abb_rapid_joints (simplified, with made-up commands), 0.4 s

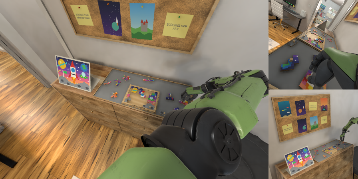R joints -62 78 50 65 55, 159 -613 65, -1 12 -99, 85 52 6, 18, tips 14 30 124, 24 63 126, 7 63 125, -10 40 66. Torso joints 910. Base. Head -40 52. Camera 106 -48 709, 47 -39 -79, -64 -77 0
MoveAbsJ [-61.5,78.3,49.7,65.0,55.4], v10, fine, tool0;
g_MoveTo 17.7;
Set_thumb [14.5,30.5,124.2];
Set_index [23.7,63.1,125.7];
Set_middle [6.5,63.4,125.1];
Set_ring [-9.9,40.3,65.7];
Set_torso [910.2];
Set_base [0.0,0.0,0.0];
Set_head [-39.9,52.0];

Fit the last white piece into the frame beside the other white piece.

MoveAbsJ [-61.6,78.1,49.6,65.1,55.2], v10, fine, tool0;
g_MoveTo 17.4;
Set_thumb [14.6,30.5,124.2];
Set_index [23.7,63.2,125.7];
Set_ring [-9.9,40.4,65.7];
Set_base [-0.2,0.0,0.0];
